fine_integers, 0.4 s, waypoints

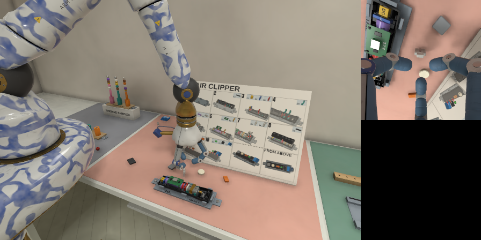R 335 -301 49, 0 0 -100, 99 -13 0, 30, tips 0 -23 133, 20 11 133, -20 12 133. Base. Camera -147 -520 467, 81 40 -44, 44 -90 -2
33459,-30072,4889,23563,20732,31,2955,0,-2305,13291,1952,1117,13272,-1956,1168,13275,0,0,0

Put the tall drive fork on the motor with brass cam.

33290,-30458,1672,24542,19554,34,2957,0,-2297,13291,1959,1128,13265,-1963,1181,13268,-1,-8,0
